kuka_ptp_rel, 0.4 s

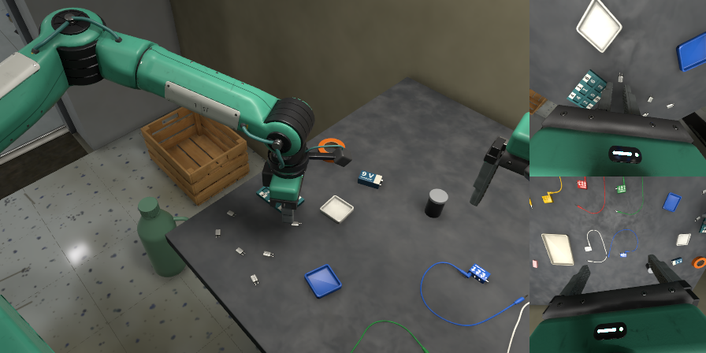R joints 124 54 -110 93 -71 97 -144, 591 -363 1073, 0 0 -100, 0 100 0, 110. L joints 95 14 -105 89 -84 76 10, 581 -18 834, -2 -2 -100, -90 -44 3, 20. Torso joints 539. Camera 165 -330 1497, 51 45 -73, 62 -78 -5

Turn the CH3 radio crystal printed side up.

L: PTP_REL {A1 0.25, A2 -1.75, A3 -0.37, A4 -0.77, A5 -0.42, A6 0.43, A7 5.47}
